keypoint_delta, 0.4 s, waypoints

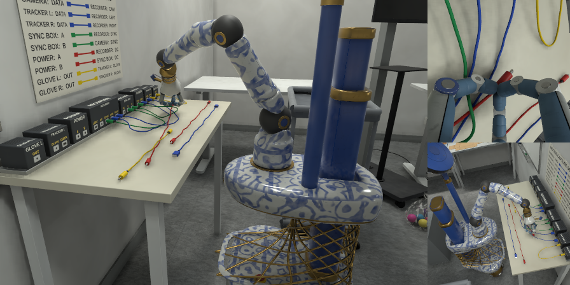R -179 318 1358, 1 83 55, 88 -27 39, 2, tips 0 -10 132, 5 3 130, -8 6 133. Base. Camera 1156, 0 35 94, 100 -1 0

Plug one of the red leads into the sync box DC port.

R499496498502499502494501499t500504497i498499499m506495495
